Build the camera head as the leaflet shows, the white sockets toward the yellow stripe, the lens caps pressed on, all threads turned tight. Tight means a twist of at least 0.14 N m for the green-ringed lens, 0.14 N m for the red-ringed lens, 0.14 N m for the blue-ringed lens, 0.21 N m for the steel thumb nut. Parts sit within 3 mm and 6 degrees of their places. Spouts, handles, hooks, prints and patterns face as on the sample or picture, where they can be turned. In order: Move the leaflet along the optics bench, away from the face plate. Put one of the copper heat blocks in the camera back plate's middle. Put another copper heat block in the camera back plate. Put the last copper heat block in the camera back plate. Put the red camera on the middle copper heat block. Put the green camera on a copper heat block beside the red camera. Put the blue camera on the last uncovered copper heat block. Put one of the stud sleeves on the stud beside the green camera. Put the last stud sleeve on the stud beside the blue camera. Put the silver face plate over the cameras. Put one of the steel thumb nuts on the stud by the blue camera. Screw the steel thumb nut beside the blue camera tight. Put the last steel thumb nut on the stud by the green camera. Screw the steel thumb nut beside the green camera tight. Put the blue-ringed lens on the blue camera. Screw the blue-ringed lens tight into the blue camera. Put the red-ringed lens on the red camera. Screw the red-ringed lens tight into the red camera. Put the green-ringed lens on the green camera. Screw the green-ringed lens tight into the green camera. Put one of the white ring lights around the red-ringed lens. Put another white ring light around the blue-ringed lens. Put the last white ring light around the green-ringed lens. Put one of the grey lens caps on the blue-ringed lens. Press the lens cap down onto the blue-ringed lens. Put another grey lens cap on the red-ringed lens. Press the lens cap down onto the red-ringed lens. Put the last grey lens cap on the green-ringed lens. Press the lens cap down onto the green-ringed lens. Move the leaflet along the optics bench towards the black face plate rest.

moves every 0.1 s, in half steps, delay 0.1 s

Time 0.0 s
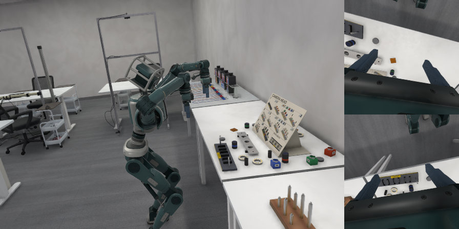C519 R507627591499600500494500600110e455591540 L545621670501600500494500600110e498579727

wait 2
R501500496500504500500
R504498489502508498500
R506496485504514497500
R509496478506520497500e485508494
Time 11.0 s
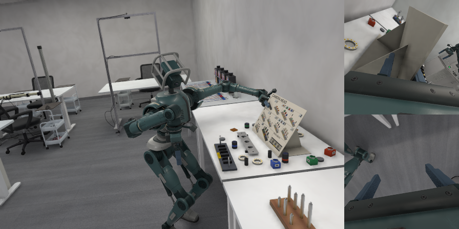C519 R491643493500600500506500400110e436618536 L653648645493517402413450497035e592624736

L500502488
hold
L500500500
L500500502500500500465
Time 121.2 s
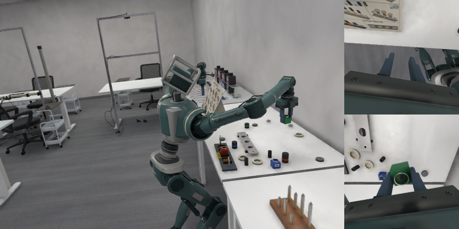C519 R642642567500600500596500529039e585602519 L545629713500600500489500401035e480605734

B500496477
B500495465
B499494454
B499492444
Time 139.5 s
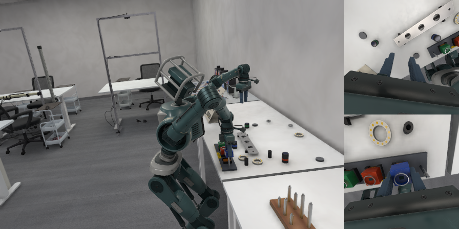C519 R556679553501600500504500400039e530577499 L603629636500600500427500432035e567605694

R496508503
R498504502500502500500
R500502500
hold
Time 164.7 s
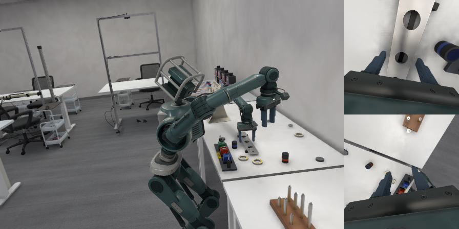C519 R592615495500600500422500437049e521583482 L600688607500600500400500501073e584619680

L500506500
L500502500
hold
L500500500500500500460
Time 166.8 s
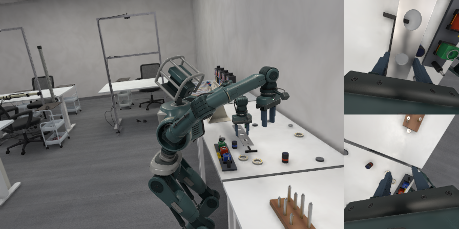C519 R592615495500600500422500438049e521583482 L586669596500600500400500501055e586608671

L422476436e514466429
L418486435e513470419
L420494434e510472413
L425500438
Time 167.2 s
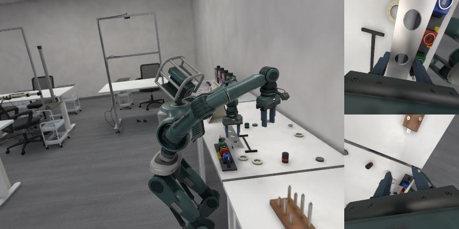C519 R592615495500600500422500438049e521583482 L570666583500600500400500501055e588603658

L434506446
L453510461
L472512476
L486510488
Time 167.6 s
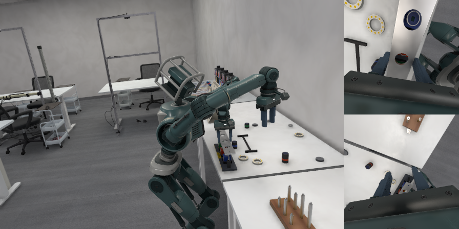C519 R592615495500600500422500437049e521583482 L557668573500600500400500501055e589599639

L495508495
hold
hold
hold
L500510502
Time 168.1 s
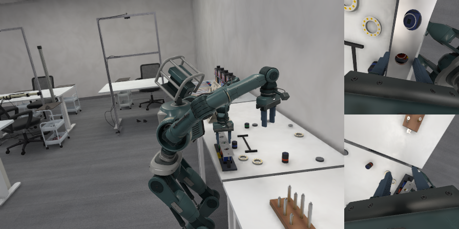C519 R592615495500600500422500437049e521583482 L556669572500600500400500501055e589600638

L500520502
L500516502
L502508500
L500504500
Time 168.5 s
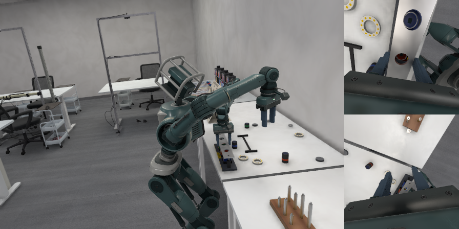C519 R592615495500600500422500437049e521583482 L556673572500600500400500502055e590601638

hold
hold
hold
L500510500
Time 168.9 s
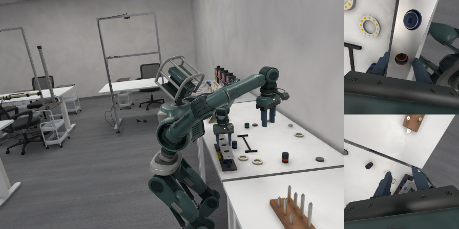C519 R592615495500600500422500438049e521583482 L556673572500600500400500502055e590602637

L500520500
L500518500
L500510500
hold
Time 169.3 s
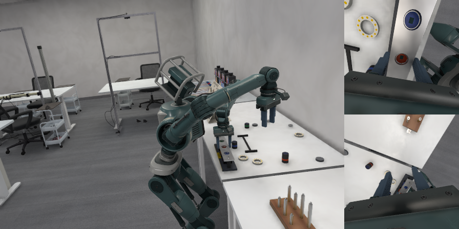C519 R592615495500600500422500437049e521583482 L556677572500600500400500501055e591603637

L500500500
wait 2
L500502500
L500504500
L500504500
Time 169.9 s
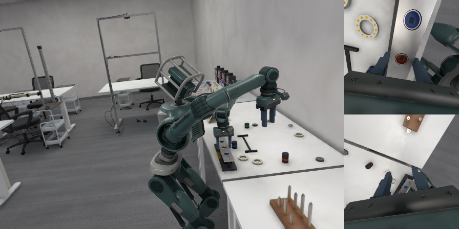C519 R592615495500600500422500437049e521583482 L556678572500600500400500501055e591604636

L500504500
hold
hold
L500498500
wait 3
L500500500500500500511
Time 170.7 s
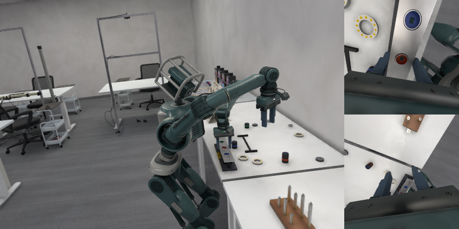C519 R592615495500600500422500438049e521583482 L556678572500600500400500501055e591604636

hold
hold
hold
L500490500
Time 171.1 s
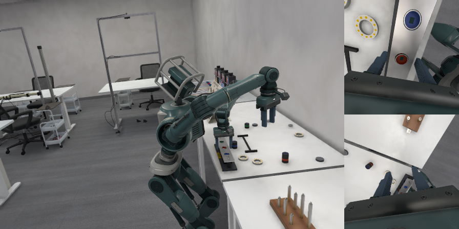C519 R592615495500600500422500437049e521583482 L556678572500600500400500502066e591604636

L500466500
L516454510500492498479
L548466532501480494500
L575484550503470491500
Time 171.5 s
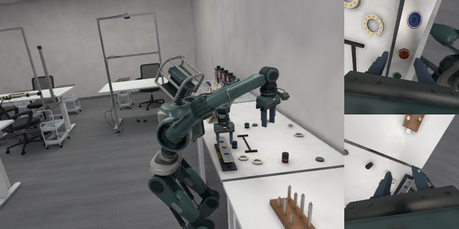C519 R592615495500600500422500438049e521583482 L561670575502600500400502494054e590601643

L587494556503466491500
L587498556502464489500
L587502556502464489500
L587502556500466490500e484504563
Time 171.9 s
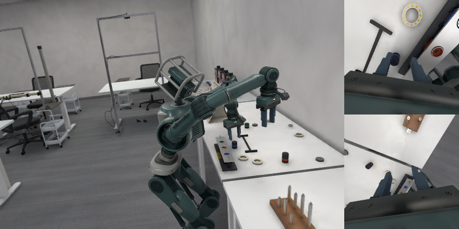C519 R592615495500600500422500437049e521583482 L578670586508600502405508471045e589602656

L589504558500466488500
L587504556500466488500
L587504556498466488500
L587504556498466488500
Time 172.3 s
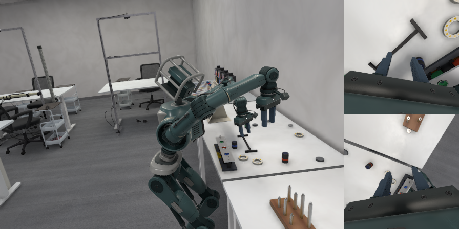C519 R592615495500600500422500437049e521583482 L598670599515599504417515447045e585604669

L587506556498466488500
L586506554498468486500
L587506556498468486500e488510526
L587506556496466487500e489506520
